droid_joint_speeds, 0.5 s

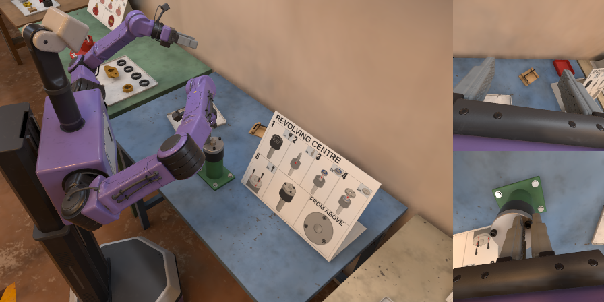R joints 120 9 73 92 92 95 -153, 435 50 979, 0 0 -100, -34 94 0, 14. L joints 143 110 73 130 65 72 16, 472 400 1153, 90 -18 -39, -3 -93 35, 94. Torso joints 681. Base. Camera 282 -899 1883, 17 68 -71, 97 -25 -1

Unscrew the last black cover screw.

[0.03, -0.03, -0.04, -0.02, 0.05, -0.03, 2.10, 0.85, 0.00, 0.00, 0.00, 0.00, 0.00, 0.00, 0.00, 0.00, 0.001, 0.000, 0.000, 0.000]
